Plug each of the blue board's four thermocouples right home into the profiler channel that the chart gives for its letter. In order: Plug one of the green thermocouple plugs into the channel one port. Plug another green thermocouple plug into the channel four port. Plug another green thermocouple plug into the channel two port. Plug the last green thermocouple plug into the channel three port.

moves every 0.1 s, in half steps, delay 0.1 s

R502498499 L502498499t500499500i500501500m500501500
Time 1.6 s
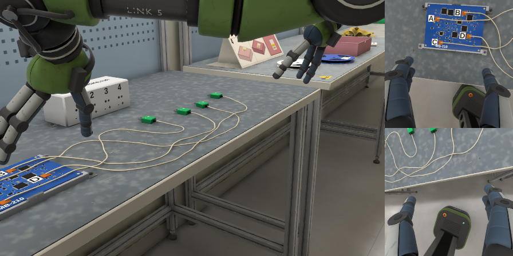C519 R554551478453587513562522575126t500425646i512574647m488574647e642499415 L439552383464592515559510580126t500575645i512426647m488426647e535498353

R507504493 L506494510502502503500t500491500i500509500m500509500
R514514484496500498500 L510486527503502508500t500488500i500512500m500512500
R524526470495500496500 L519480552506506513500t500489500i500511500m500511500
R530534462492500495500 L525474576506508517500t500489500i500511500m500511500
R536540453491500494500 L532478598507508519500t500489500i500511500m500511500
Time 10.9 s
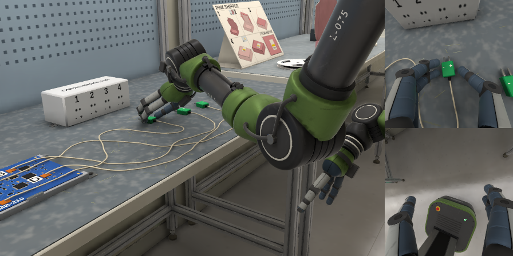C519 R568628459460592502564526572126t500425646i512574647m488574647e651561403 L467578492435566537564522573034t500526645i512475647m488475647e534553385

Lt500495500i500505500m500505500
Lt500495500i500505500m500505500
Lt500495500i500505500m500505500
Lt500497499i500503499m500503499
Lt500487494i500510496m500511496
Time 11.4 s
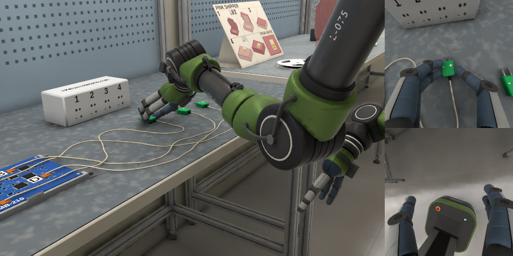C519 R568628459460592502564526572126t500425646i512574647m488574647e651561403 L467579492435567537565522573021t500519646i512482647m488481647e534553385

L499500498t500478489i500516493m500518492
Lt500480491i500513495
Lt500486494i500506498m500518493
Lt500496499i500496502m500517494
Lt500499501i500493504m500515496
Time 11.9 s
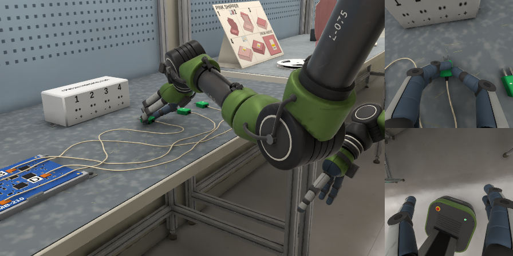C519 R568628459461592502564526572126t500425646i512574647m488574647e651561403 L466579492435567537564522573008t500512642i512497641m488478647e534553385

Lt500499501i500493503
Lm500513496
L502494499m500510497
L501486497t500495498i500498500m500509497
L493472493t500496498m500508497
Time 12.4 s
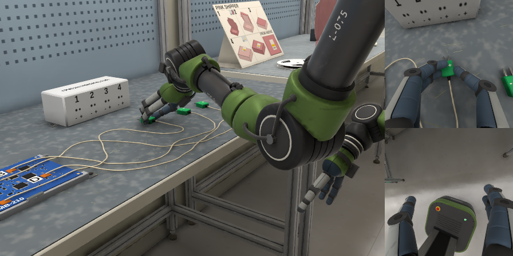C519 R568628459461592502564526572126t500425646i512574647m488574647e651561403 L466579492435567537565522573015t500517645i512489644m488481647e534553385

L480458487500502500500
L457450478500506500500
L431448466500510500500t500494498m500509497
L405458459500514500500t500493498i500501500
L390470459500516500500m500510497
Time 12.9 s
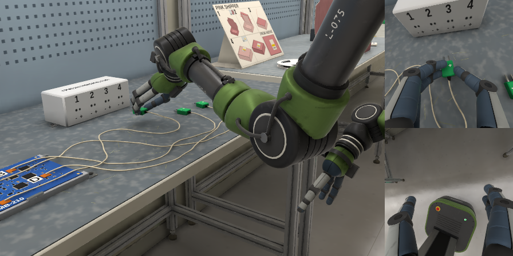C519 R568628459460592502564526572126t500425646i512574647m488574647e651561403 L460571489436567539567522571016t500517645i512488644m488481646e530552385

L389486467500516500500t500493498i500502500
L396498479500514500500
L415508490500510500500
L441510500
L464510504
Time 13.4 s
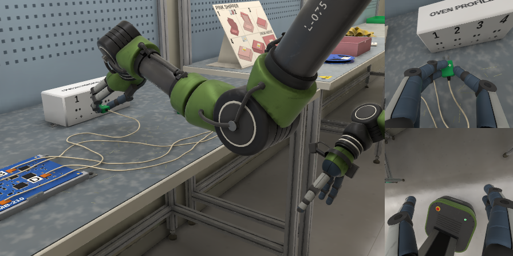C519 R568628459461592502564526572126t500425646i512574647m488574647e651561403 L437568483441567546574522564014t500516645i512490644m488481647e517546387

L480506506t500495499i500499501
L489504505
L495502503i500499500m500510497
Lt500495498m500509497
Lt500496499i500499500
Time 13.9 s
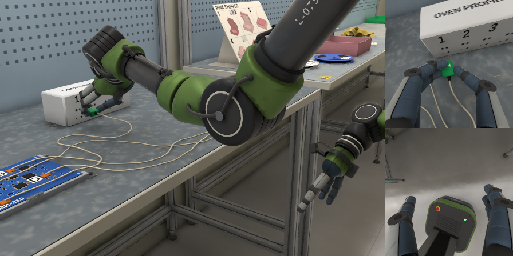C519 R568628459461592502564526572126t500425646i512574647m488574647e651561403 L431570484442567546575522563015t500517645i512489645m488481647e513544389

Lm500508498
hold
L502498499
hold
L498500504t500492497i500502499m500511496
L490500511498498504500t500487495i500505498m500514495
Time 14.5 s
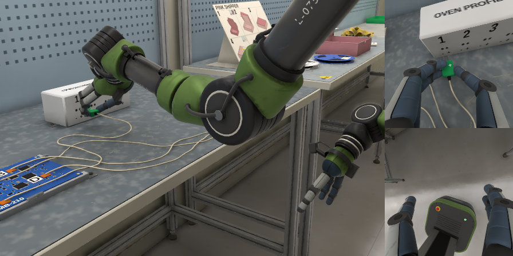C519 R568628459461592502564526572126t500425646i512574647m488574647e651561403 L431570484442567546575522563016t500518645i512488645m488481647e513543389

L486500516
L485498517498498504500i500505498m500516494
L487498513i500503499
L489498509m500517494
L490498506
